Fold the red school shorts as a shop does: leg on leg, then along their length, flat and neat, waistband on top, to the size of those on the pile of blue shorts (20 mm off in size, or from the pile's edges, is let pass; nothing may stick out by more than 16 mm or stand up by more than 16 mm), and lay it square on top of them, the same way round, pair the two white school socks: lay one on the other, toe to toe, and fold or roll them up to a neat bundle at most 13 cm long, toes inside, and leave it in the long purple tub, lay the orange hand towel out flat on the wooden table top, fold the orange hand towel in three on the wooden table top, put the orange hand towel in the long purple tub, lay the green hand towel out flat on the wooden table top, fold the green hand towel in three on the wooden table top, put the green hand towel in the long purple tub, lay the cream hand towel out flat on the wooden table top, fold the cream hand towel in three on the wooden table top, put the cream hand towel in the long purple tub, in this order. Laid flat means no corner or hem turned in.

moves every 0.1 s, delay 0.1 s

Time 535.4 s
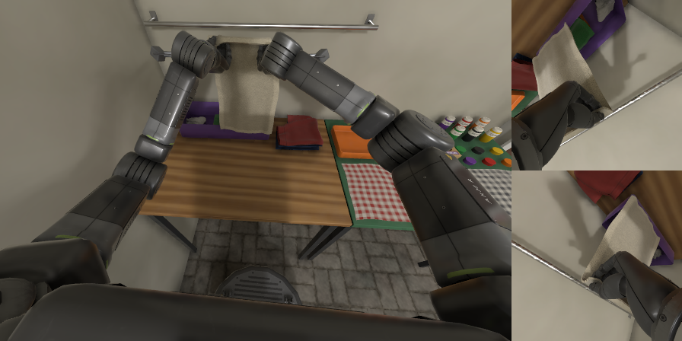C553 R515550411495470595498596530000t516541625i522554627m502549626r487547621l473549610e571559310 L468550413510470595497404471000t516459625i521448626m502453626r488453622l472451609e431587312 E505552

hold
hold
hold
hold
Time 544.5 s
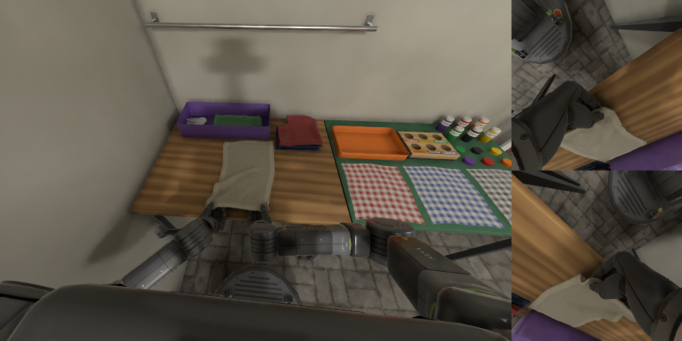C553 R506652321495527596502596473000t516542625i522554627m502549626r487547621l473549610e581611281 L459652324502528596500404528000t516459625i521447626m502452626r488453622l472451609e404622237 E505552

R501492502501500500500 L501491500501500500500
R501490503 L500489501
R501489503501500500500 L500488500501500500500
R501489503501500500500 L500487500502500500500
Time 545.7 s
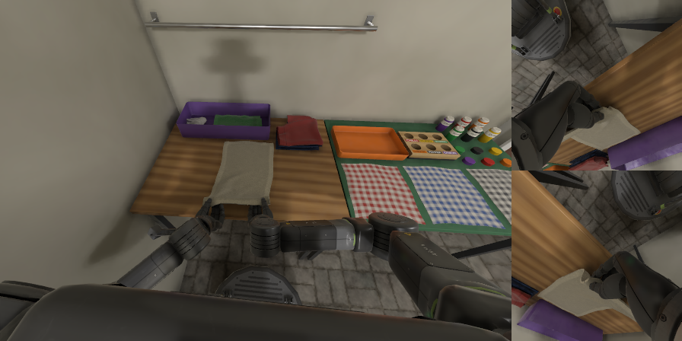C553 R507643323495524597501597476000t516542625i522554627m502549626r487547621l473549610e581609283 L460642322502524597500403524000t516459625i521447626m502452626r488453622l472451609e404622236 E505552

R502508495 L501508492
R501509496498501500500 L500509493499500500500
R501509497 L500509495498500500500
R501508498499500500500 L500509498
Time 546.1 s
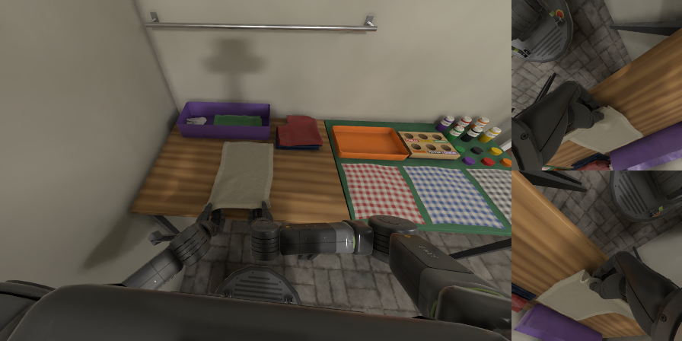C553 R507646321495526596501597474000t516542625i522554627m502549626r487547621l473549610e582610282 L460645319502525597500403525000t516459625i521447626m502452626r488453622l472451609e403621234 E505552

R501508499 L500509500
R501507500499500500500 L500508500
R501506500 L500507500499500500500
R501505500 L500507500
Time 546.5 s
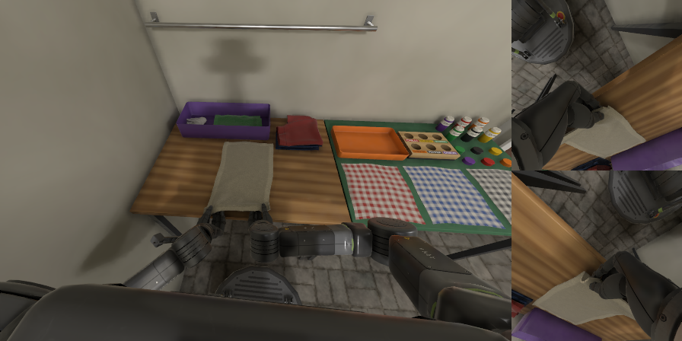C553 R507650321495527596501596473000t516542625i522554627m502549626r487547621l473549610e581611281 L460649318502527596500404527000t516459625i521447626m502452626r488453622l472451609e403621233 E505552

R501504501 L501505501
R501503501 L501503500
hold
hold
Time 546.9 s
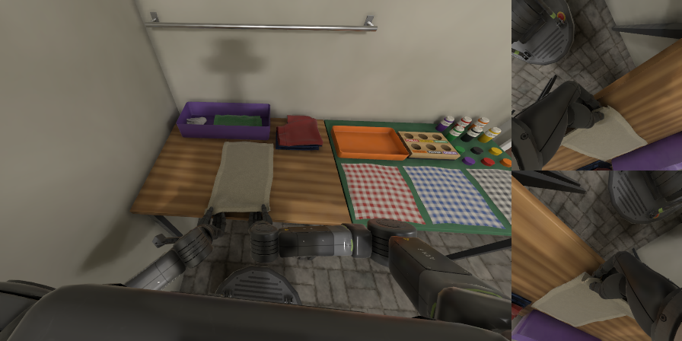C553 R507651321495527596501596473000t516542625i522554627m502549626r487547621l473549610e581611281 L460651318502527596500404527000t516459625i521447626m502452626r488453622l472451609e403621232 E505552

R501499500
hold
R501499499
R501500498
R500500495 L500500500
R500500494
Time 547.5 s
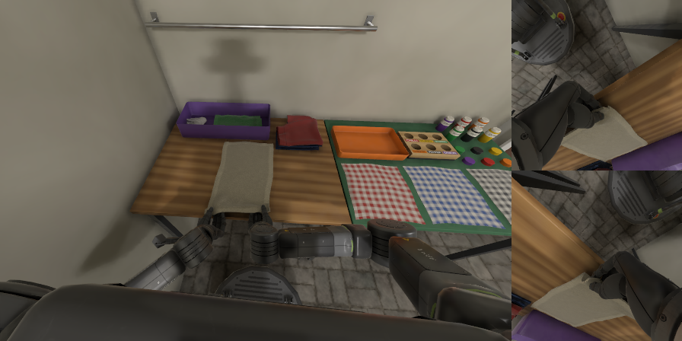C553 R507651319495527596501596473000t516542625i522554627m502549626r487547621l473549610e581611280 L460651318502527596500404527000t516459625i521447626m502452626r488453622l472451609e403621232 E505552

R500500493 L500501499
R500500494
R500500496
hold
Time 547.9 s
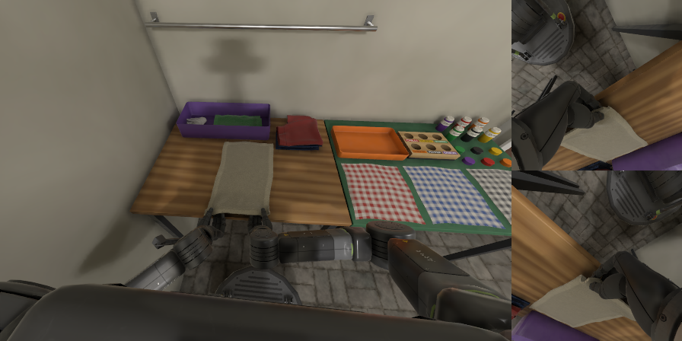C553 R507651317495527596501596473000t516542625i522554627m502549626r487547621l473549610e581612280 L460651318502527596500404527000t516459625i521447626m502452626r488453622l472451609e403621232 E505552

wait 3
R501500501
R501500502 L500500502
hold
R501500502
hold
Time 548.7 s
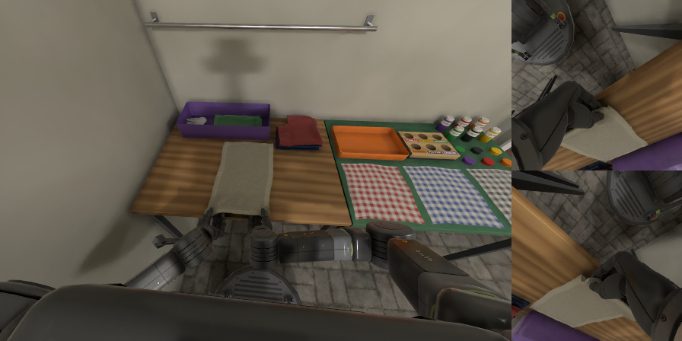C553 R507651317495527596501596473000t516542625i522554627m502549626r487547621l473549610e581612279 L459652318502527596500404527000t516459625i521447626m502452626r488453622l472451609e403621232 E505552

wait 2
Rt503533483i498479491m503489494r500501500l499501500 Lt504466482i499519491m503509494r499499500l500499501
R501499500t501517492i499491496m502498497r500507501l500504500 L501499500t502482492i500506497m502500498r500498499l499493501
R501498500t500497499i500504499m502510499r499516502l499511500 L501498500t500503498i501492500m501489499r499487500l499484501
Rt500488500i501511500m502514499r500512500l499516500 Lt499513500i501490500m501485499r500484500l500484500
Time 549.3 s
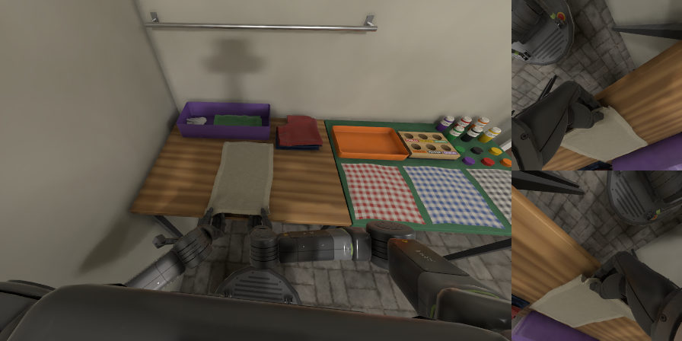C553 R507651317495527596501596473000t515542624i520555627m502550626r487549621l472550610e581612280 L459652318502527596500404527000t516458625i520446626m503451626r487452622l472450610e403621232 E505552

R501498501t499485500i500511499m502513499r501507499l500513500 L500498501t499515500i500490498m501487499
Ri500507499r501505499l500507500 L500498501i500494499m501491500r500493500l501495499
R501499500t500496500i500501499m501507501l501503500 Lt500504500m500497500
R501500499 L501499499i500500501r500499500
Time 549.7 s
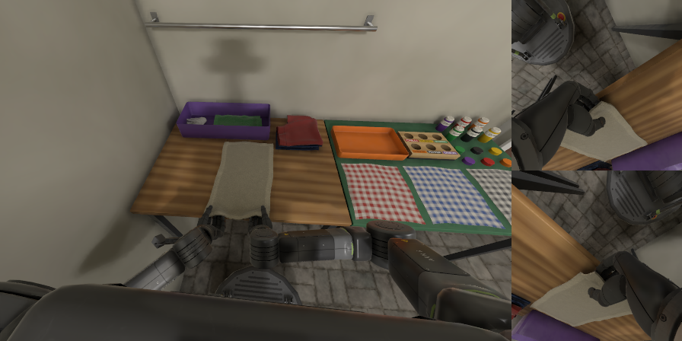C553 R507651317495527596501596473019t515529624i521566626m504561624r488561621l472566610e581612280 L459651318502527596500404527020t515471624i521435625m504436625r487436622l472434609e403621232 E505552

R501500496m500506501 L501499497t500499500m500501500
R500500493m500506502 L500499494i500501500
R499500491m500506502 L500499492
R499499491m500501501 L500498491
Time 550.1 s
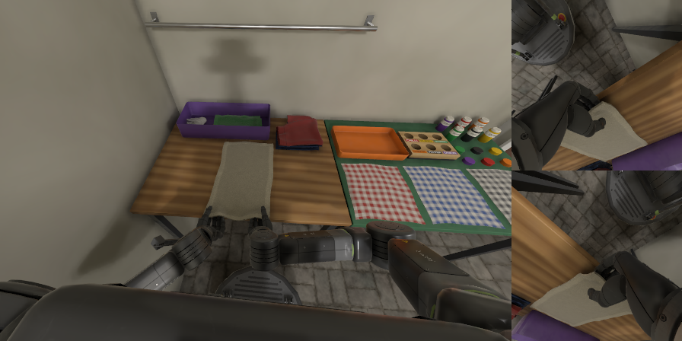C553 R507650316495527596501596473022t515529624i521565625m504566625r488564622l473567610e581612279 L459651316501527596500404527021t515471624i521435626m504435625r487435622l472433609e402620231 E505552

R499499491m500497500 L500499490
R500499491 L500499491
R500499492m500497499 L500498492e499498491
R500499492 L500498492e499498491
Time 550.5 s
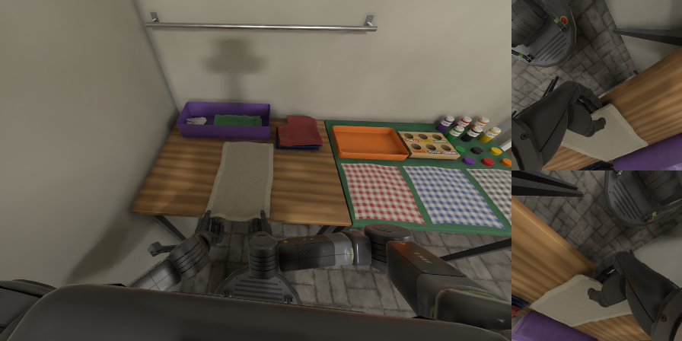C553 R506650312495527596501596473021t515529624i521565625m504566626r488564622l473567610e580613278 L459650313502527596500404527020t515471624i521436625m504436625r487435622l472433609e401619229 E505552

R500498492 L500498492e498497492
R500497492 L499497492e497497494
R500496492 L499496492e497497494
R500497493 L500497493e498497494
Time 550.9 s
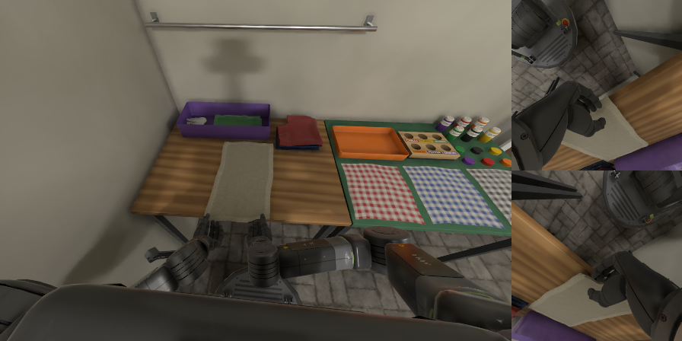C553 R506649308495527596501596473021t515529624i521565625m504564625r488564622l473567610e580615277 L458649308502527596500404527020t515471624i521436625m504436625r487435622l472433609e400617225 E505552

R500498496 L501498496
R500499499 L501499499
R500500501499500500500
hold
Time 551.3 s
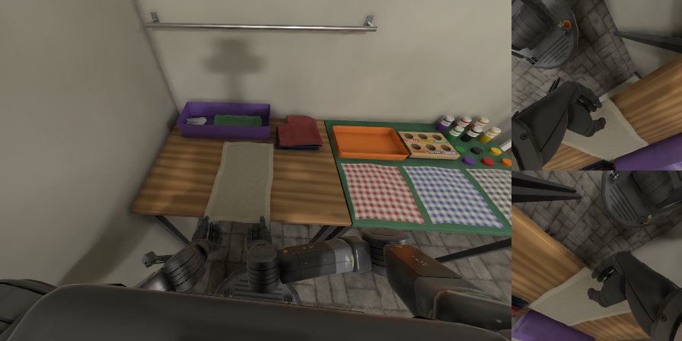C553 R506649306495527596501596473021t515529624i521565625m504564625r488564622l473567610e579615277 L458649307502527596500404527020t515471624i521436625m504436625r487435622l472433609e400617224 E505552

R501499501
R501496501t500494500i500506500m500507500r500507500l500507500 L501496501t500506500i500493500m500493500r500493500l500494500
R501492502501501501500t500488500i500512500m500512500r500511500l500511500 L501491502501499500500t500512500i500488500m500488500r500490500l500488500
R501487504502501501500t500485500i500514500m500515500r500511500l500514500 L501487504502499499500t500515500i500485500m500485500r500489500l501488500
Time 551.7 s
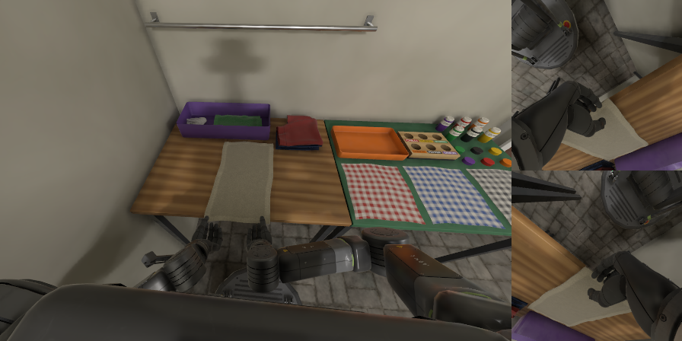C553 R506648306495527596501596473027t515526624i521568625m504568625r487568622l473570610e579615277 L458648307501527596500404527026t515474624i521432625m504432625r487432622l472430609e400617224 E505552

R501485505502502502500r500511500l500510499 L501485505502498498500r500489500l501492500
R501484506502502502500 L501484505502498498500r500493500l500495500
R500484506502503502500r500504500 L502484506502497498500
R501486507502503502500l500501500 L502487507502497498500
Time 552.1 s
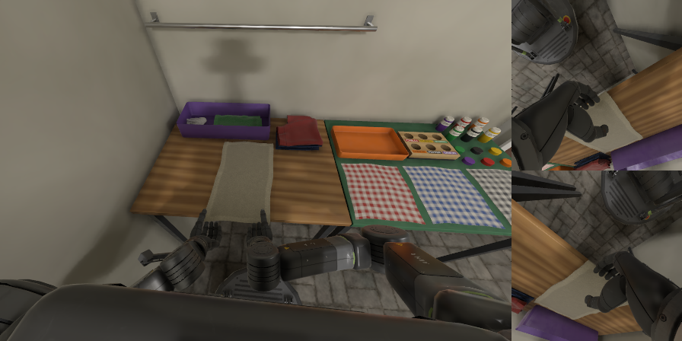C553 R506643308497525597498597475051t515514624i521579625m504580625r487580622l472582609e579614278 L458642308500524597497403524051t515486624i521420625m504420625r487420622l473419609e401618225 E505552

R501489507502504503500 L502489508501496497500l500499500
R501492508501505504500 L502491509501496496500
R501494510501505505500 L502493511501495496500
R501494512501506506500 L503494513501494495500
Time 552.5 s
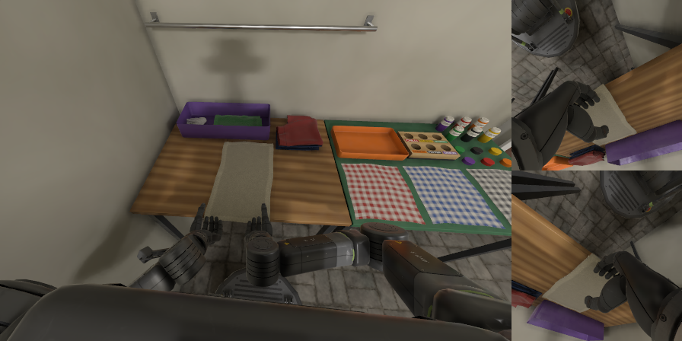C553 R506638310501522597493597478052t515513624i521580625m504581625r487581622l472583609e578614279 L459638311496523597492403522052t515487624i521420625m504419625r487419622l472417609e403620227 E505552

R502495514500507506500 L503495516501493494500
R501495516500509508500 L503495518500492492500e517510508
R502495518500510509500 L504494520500492491500e519511510
R502495520500511510500 L504494522500491490500
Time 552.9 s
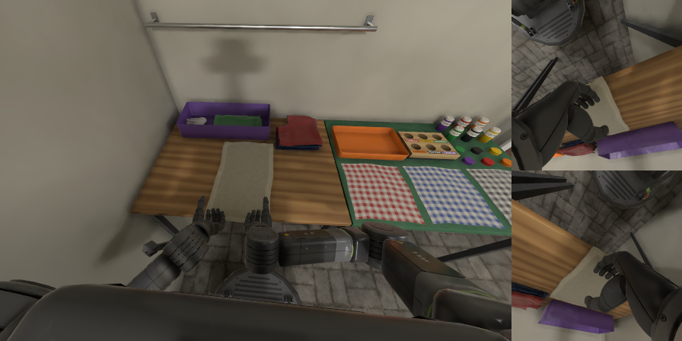C553 R507635317511522597480596480052t515513624i521580625m504581625r487581622l472583609e577614279 L459635318487523597479404520052t515487624i521420625m504419625r487419622l472417609e411625231 E505552

R502495522500512511500 L504495525500490490500
R501495523500513512500 L504495527500489489500
R502495524500513512500 L505495527500488488500
R502496524500513513500 L505495527500488487500
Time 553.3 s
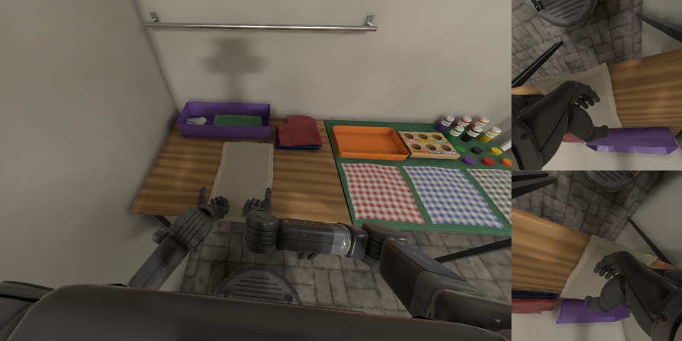C553 R508634324522525594464592484052t515513624i521580625m504581625r487581622l472583609e576614279 L460634327478525594465408516052t515487624i521420625m504419625r487419622l472417609e418628236 E505552

R502496523500514513500 L504496526500488487500e526507516
R501496522500514513500 L504496526499489487500e526506516
R501496522500514513500 L504497525499489487500e520504519
R502497522500514513500 L504497524499488487500e511501524
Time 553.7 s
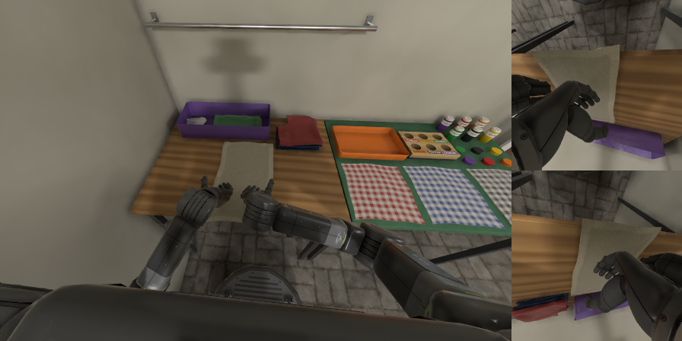C553 R509632333536530588446584493052t515513624i521580625m504581625r487581622l472583609e574615279 L461632337467530590446416509052t515487624i521420625m504419625r487419622l472417609e428631243 E505552

R502497521499514513500 L503497523499488487500e504498525
R502497520499514513500 L502497522499488487500e502497525
R501497519499514513500 L503497520499488487500e501496523
R501498517499514513500 L503498518498488487500e501496521
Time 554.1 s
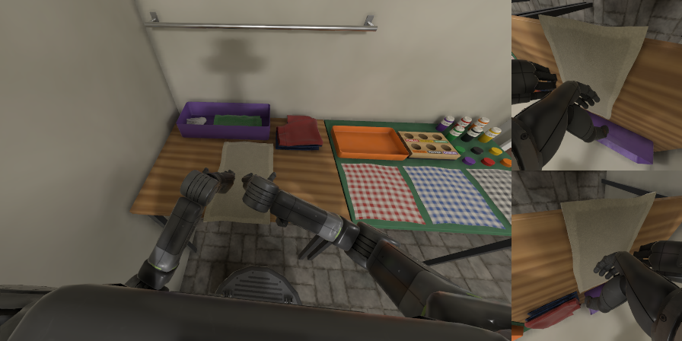C553 R510632342546539580431572505052t515513624i521580625m504581625r487581622l472583609e570616279 L462632346459539583431428499052t515487624i521420625m504419625r487419622l472417609e432631253 E505552

R501498516500514513500 L503497517498488487500e500495520
R502499515499514513500 L502498517498488487500e499495520
R502498515499513513500 L502498516498488487500e499495518
R502498515499514513500 L502499516498488487500e499494518
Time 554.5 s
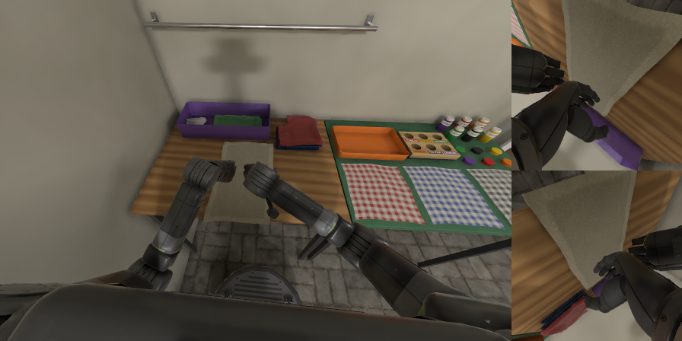C553 R511632349554551567420557521052t515513624i521580625m504581625r487581622l472583609e565617278 L463632354453551572419443486052t515487624i521420625m504419625r487419622l472417609e432628264 E505552

R502498515499514513500 L502498515497488488500e498494517
R502499514499514513500 L502498514497488488500e498494517
R502498513499514513500 L502498514497488487500e501495514
R502499513499514513500 L501499514497488487500e504496512
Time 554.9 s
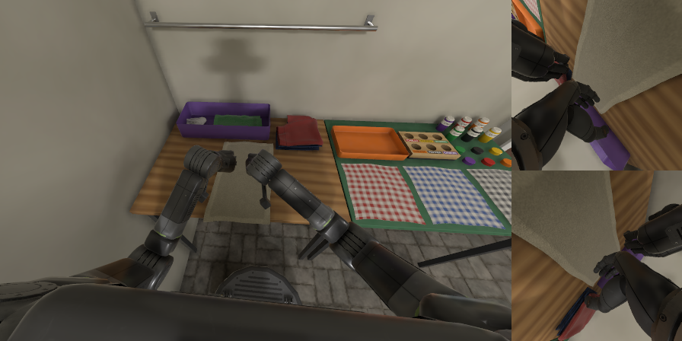C553 R511632354556561556417544535052t515513624i521580625m504581625r487581622l472583609e562617278 L464632359451561563414456475052t515487624i521420625m504419625r487419622l472417609e432626269 E505552

R502499512499514513500 L501499513497488488500e502495512
R503499512499514513500e497497505 L501499513497488488500e499494513
R502499512498514512500e502493509 L501499512497488488500e496493513
R503499512498514512500e505491511 L501498512497488488500e500495511
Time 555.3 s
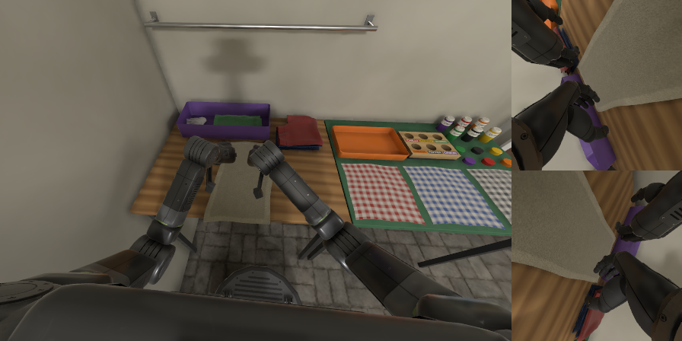C553 R512632359553572544419529551052t515513624i521580625m504581625r487581622l472583609e559617279 L464632365453572551413470461052t515487624i521420625m504419625r487419622l472417609e432624275 E505552

R503499511498514513500e502494508 L501499511497487488500e503495510
R504499511499514513500e500496505 L502500510497487488500e502495509
R503499511499514513500e500495506 L501499510496487488500e498494510
R502499510498514512500e500495506 L500499510496487488500e495493511
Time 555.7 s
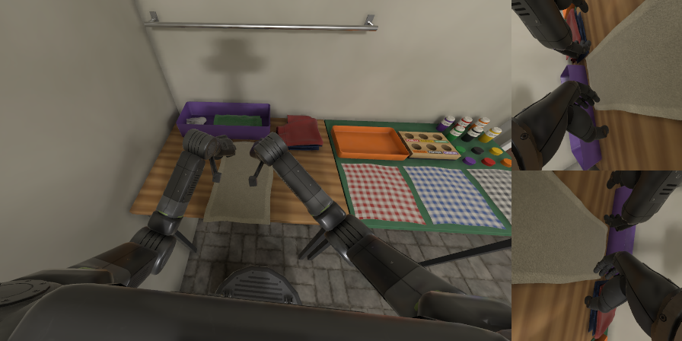C553 R513633364547583531427517566052t515513624i521580625m504581625r487581622l472583609e559614282 L465633369458582539417483446052t515487624i521420625m504419625r487419622l472417609e433622279 E505552

R503500510498514512500e500495506 L500499509496486488500e498495509
R502500510499514512500e502495506 L500500508497486488500e501496506
R503501509499514511500e502496505 L500500507497487489500e500496506
R503501508498513511500 L500501507497487490500e500496506
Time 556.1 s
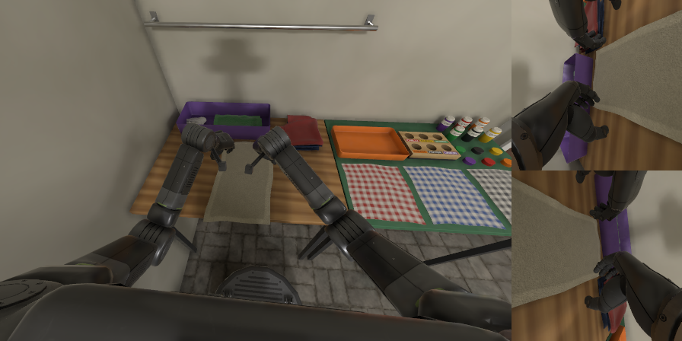C553 R513634368536591519442506581052t515513624i521580625m504581625r487581622l472583609e560611285 L465634373468591525429494430052t515487624i521420625m504419625r487419622l472417609e432619283 E505552

R503502508498513511500 L500502507497487490500
R503504508499513511500e501497503 L500505506497487490500e505499502
R503507508499513510500e504497503 L500507505496488490500e500498503
R503508508499512510500 L500508505497488491500e498498503
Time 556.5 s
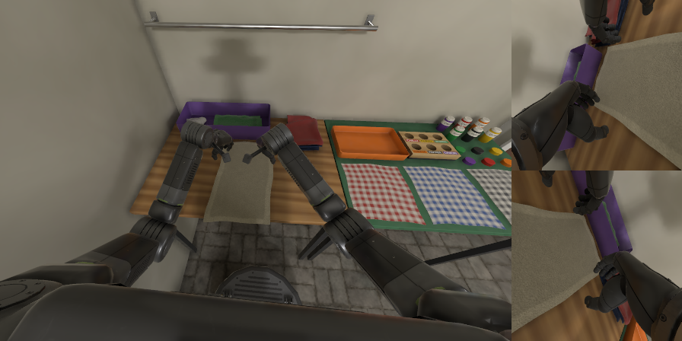C553 R514636372524596511458500591052t515513624i521580625m504581625r487581622l472583609e560610286 L465636376478596515443500418052t515487624i521420625m504419625r487419622l472417609e433618285 E505552

R502510506498511509500 L500509505497488491500e499499502
R502510505498511509500 L500510504497489491500e497499501
R502511505498511508500 L500510504497490492500e497499501
R502511505499510508500 L499511503497490493500
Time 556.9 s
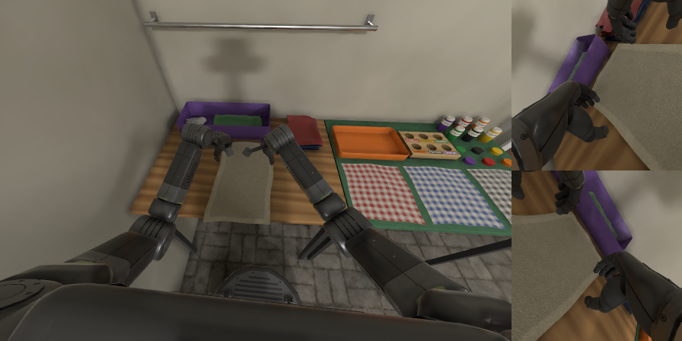C553 R514640374514599506472498596052t515513624i521580625m504581625r487581622l472583609e558611286 L465640378488599508455502411052t515487624i521420625m504419625r487419622l472417609e432618285 E505552

R502511505499510508500e498501499 L499511503497490493500
R503511505499509507500e503498502 L500510502498490493500e504501498
R503510504499509507500e504497503 L501510502498491494500e497499500
R503509504499508506500 L500510502498492494500e495499501
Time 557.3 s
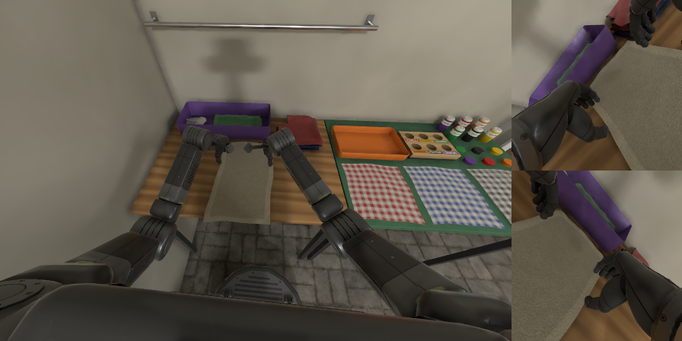C553 R514645377503600502486498599052t515513624i521580625m504581625r487581622l472583609e557611285 L465645379497600503469502405052t515487624i521420625m504419625r487419622l472417609e433618285 E505552

R502509503499508506500 L499509502498493494500e499500500
R501508503499507506500 L500508501498493495500
R502508502499507505500 L500507500498493496500
R502505501499505504500 L501505500499495497500
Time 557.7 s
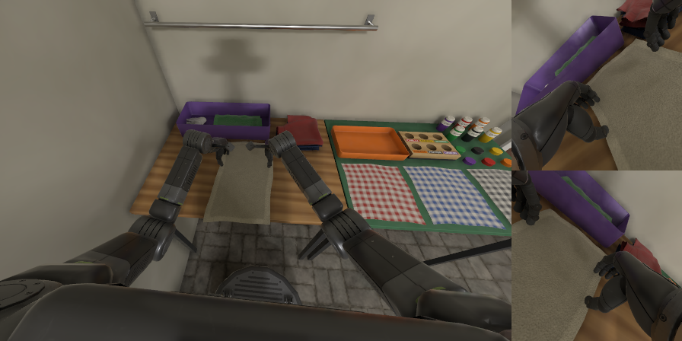C553 R515649379494600500498499600052t515513624i521580625m504581625r487581622l472583609e556611285 L465650380506600499481500402052t515487624i521420625m504419625r487419622l472417609e433619284 E505552

R501502500 L500502500
L500500499500499499500
L500499499
L501498499500500500500
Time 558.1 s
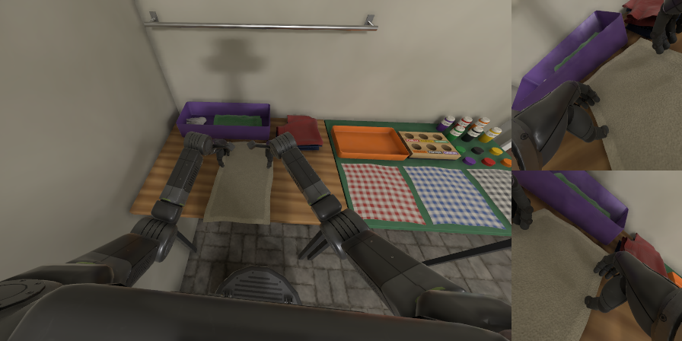C553 R515651379491600500502500600052t515513624i521580625m504581625r487581622l472583609e556611285 L465651380509600499485500401052t515487624i521420625m504419625r487419622l472417609e434619284 E505552

hold
hold
hold
R500498498 L500497498
hold
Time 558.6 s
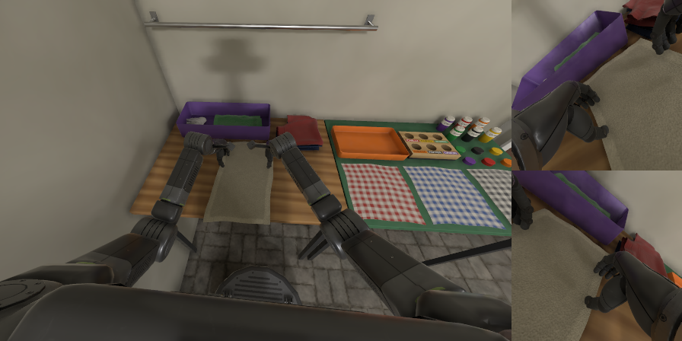C553 R514651379491600500502500600052t515513624i521580625m504581625r487581622l472583609e556611285 L465651380509600499484500401052t515487624i521420625m504419625r487419622l472417609e434619284 E505552

hold
hold
R501500499 L501500499
R501501499 L501502499
R501502499 L501503499
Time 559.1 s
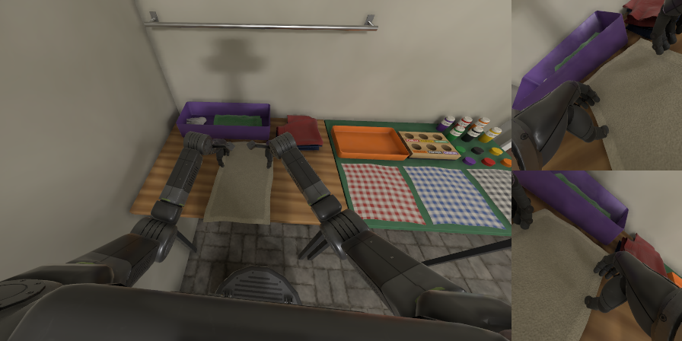C553 R515651379491600500502500600052t515513624i521580625m504581625r487581622l472583609e556612285 L465651380509600499484500401052t515487624i521420625m504419625r487419622l472417609e434619284 E505552

R501503499 L501503499
R500503499 L501503499
R500504499e504499502 L500503499
R500504499e507498503 L500504499
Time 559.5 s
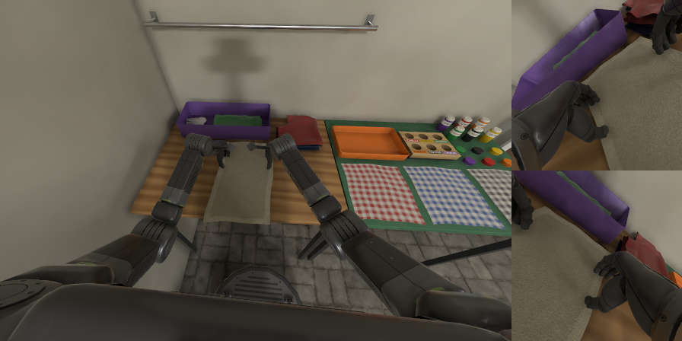C553 R514653379491600500502500600052t515513624i521580625m504581625r487581622l472583609e556612285 L465653380509600499484500401052t515487624i521420625m504419625r487419622l472417609e434619284 E505552

R502504499e506497502 L500504499e495498501
R501504500e503498501 L501504500e495497501
R500503501 L500503501e497498502
R500501502 L501502502e498498503
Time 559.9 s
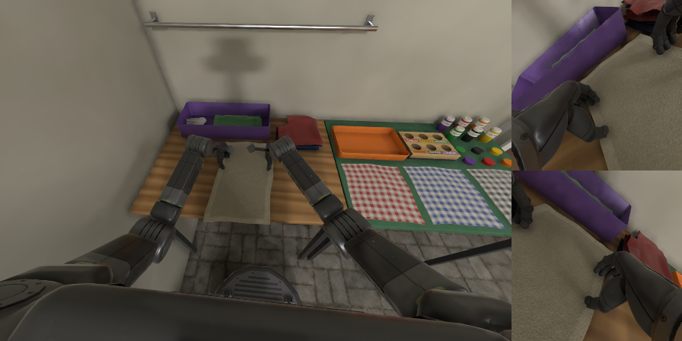C553 R515655379491600500502500600052t515513624i521580625m504580625r487581622l472583609e558611285 L465655380509600499484500401052t515487624i521420625m504419625r487419622l472417609e432619284 E505552

R501500503 L501499503e497496505
R501500503m499500501 L501499504e498496506
R501500503 L501500505m500499501
R501500503t500501500 L501500505
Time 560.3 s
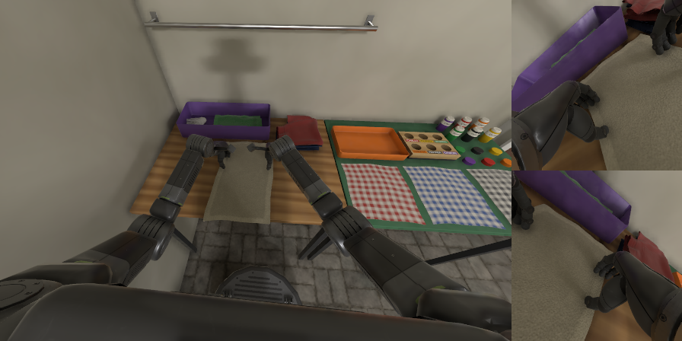C553 R515655381491600500502500600052t515513624i521580625m504579625r487581622l472583609e557610287 L465655383509600499484500401052t515487624i521420625m504420625r487419622l472417609e432617286 E505552

R502500503m500502501 L501499504
R502500503i500501500 L501500503t500499501
R501500503m500503501 L501500503
R501500503 L501499503
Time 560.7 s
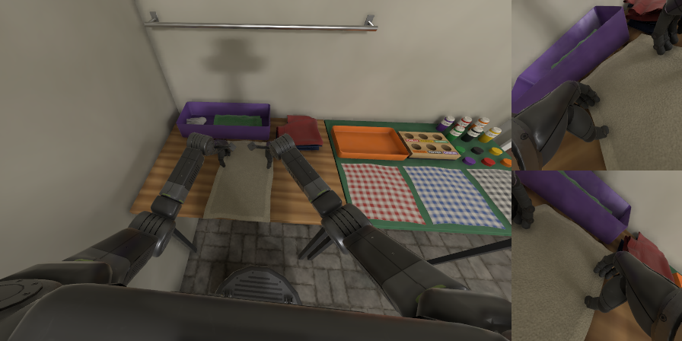C553 R515655382491600500502500600051t515513624i521580625m504579625r487581622l472583609e557609288 L466655384509600499484500401052t515487624i521420625m504421625r487419622l472417609e432617287 E505552

R501500502m500503500 L501500503
R501500502m500504500 L501500502m499498501
L501500501m499497501
Rm500503501 Lt501499499
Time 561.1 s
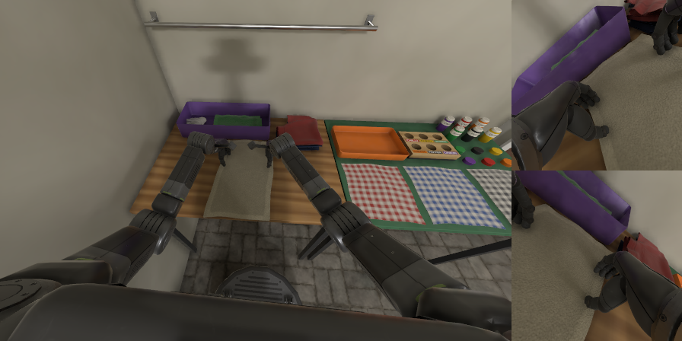C553 R515655383491600500502500600052t515513624i521580625m504580625r487581622l472583609e556608289 L466655385509600499484500401052t515487625i521420625m504421625r487419622l472417609e433616288 E505552

Lm500497501
hold
L501500499
hold
R500499500 L501498499
R500496499 L501496499m500496500
R500493499 L501493499
R501490499 L501490499t500501500
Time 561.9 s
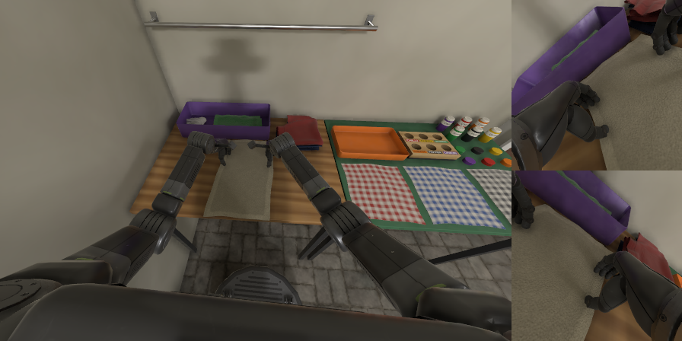C553 R515654383491600500502500600052t515514624i521580625m504581626r487581622l472583609e556608289 L466654385509600499484500401052t515486624i521420625m504419626r487419622l472417609e433616289 E505552

R501488499m500499500 L500488499m500501500
R500487499m500498499 L500487499m500503500
R501488498 L500487499
R501487499 L500488499
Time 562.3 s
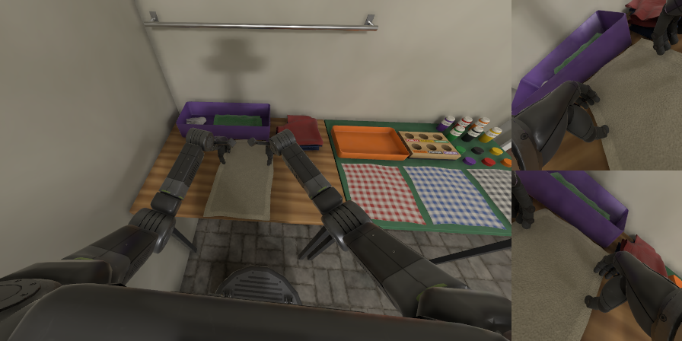C553 R515651383491600500502500600052t515514624i521580625m504582626r487581622l472583609e557608289 L466651385509600499484500401053t515487624i521420625m504418626r487419622l472417609e432615289 E505552

R501489499 L500489499
R500491500 L501491499
R501494499 L501494499
R501496499
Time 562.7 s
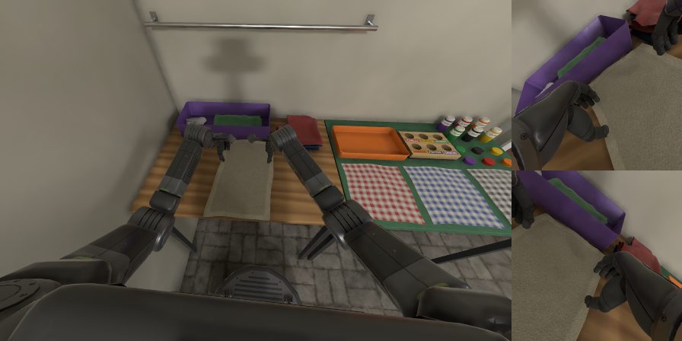C553 R515646383491600500502500600052t515514624i521580625m504581625r487581622l472583609e557607290 L466646385509600499484500401052t515487624i521420625m504419626r487419622l472417609e432615290 E505552

hold
hold
L500498499
hold
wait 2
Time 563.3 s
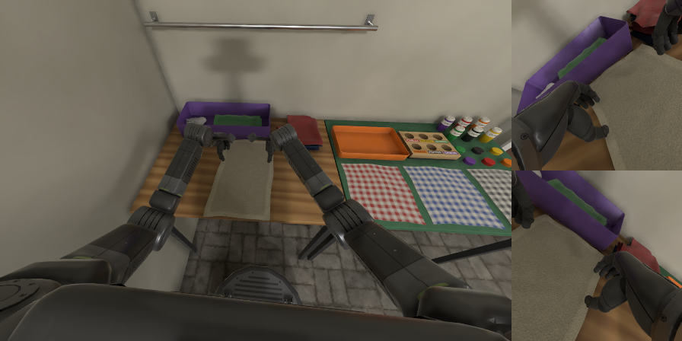C553 R515646383491600500502500600052t515514624i521580625m504581625r487581622l472583609e557607290 L466646385509600499484500401052t515487624i521420625m504419626r487419622l472417609e432614290 E505552

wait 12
R500501499 L501502499
R500504499 L501504499
R500507499 L501507498
R501508499 L500508499
R501509499 L500510499
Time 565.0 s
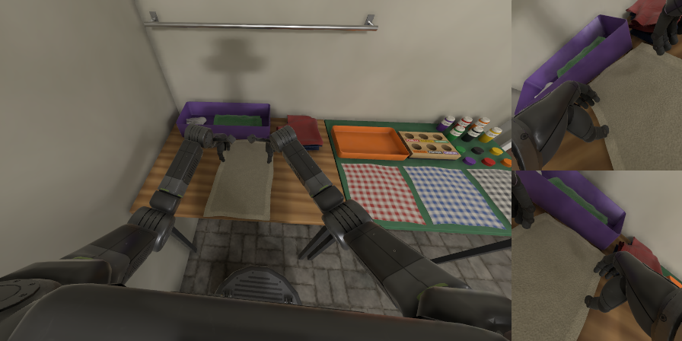C553 R515648383491600500502500600052t515514624i521580625m504581625r487581622l472583609e557607289 L466648385509600499484500401052t515487624i521420625m504419626r487419622l472417609e432615289 E505552

R501510499 L501510499
R500510499 L501509499
R500509499 L501508499
R500508498 L501507499
